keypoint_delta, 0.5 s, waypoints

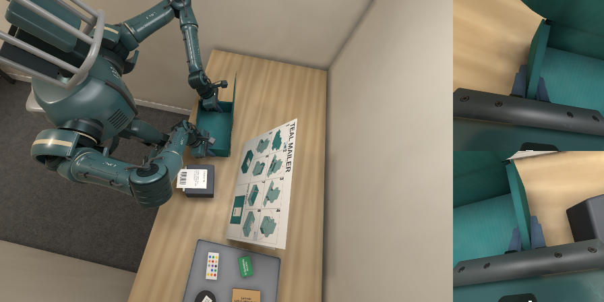R -23 843 359, 51 86 -4, -8 0 -100, 9. L 7 849 593, 45 89 -3, -7 0 -100, 10. Base. Camera 1655, 4 92 40, 100 -4 0

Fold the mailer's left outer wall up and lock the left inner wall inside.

R504502501495502494495502503 L492522500512494500513494491 B500500500
